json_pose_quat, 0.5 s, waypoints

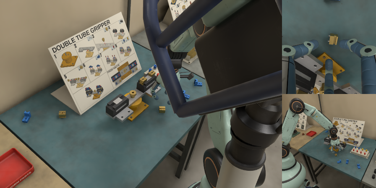R 346 -290 80, 4 -3 -100, -26 97 -4, 48, tips 0 -32 147, 28 16 147, -27 16 147. Base. Camera -33 484 889, 39 -61 -69, -79 -60 8
{"arm": {"position": [0.346, -0.290, 0.080], "rotation": [0.016, -0.130, 0.991, -0.016], "gripper": 0.048, "thumb": [0.000, -0.032, 0.147], "index": [0.028, 0.016, 0.147], "middle": [-0.027, 0.016, 0.147]}, "base": [0.000, 0.000, 0.000]}

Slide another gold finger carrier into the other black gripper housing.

{"arm": {"position": [0.348, -0.293, 0.049], "rotation": [0.020, -0.232, 0.972, -0.019], "gripper": 0.047, "index": [0.027, 0.015, 0.147], "middle": [-0.027, 0.015, 0.147]}}
